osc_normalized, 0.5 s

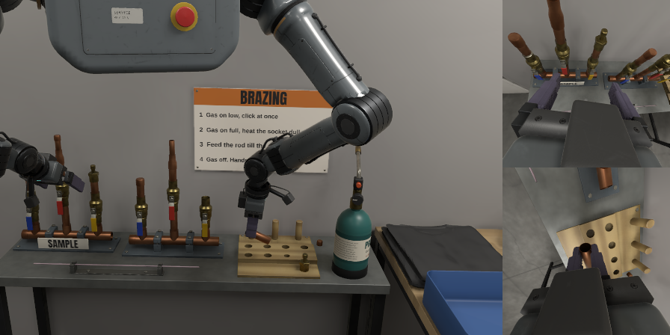R 198 -310 878, 21 1 -98, 88 -45 19, 20. L 375 171 1006, 67 -42 -62, -53 -85 0, 94. Base. Camera -934 153 1472, 88 -36 -32, -37 -93 3

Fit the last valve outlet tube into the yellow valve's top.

[0.197, 0.151, 0.286, 0.394, -0.335, -0.254, 0.99, 0.000, 0.000, 0.000, 0.000, 0.000, 0.000, -1.00, 0.000, 0.000, 0.000]
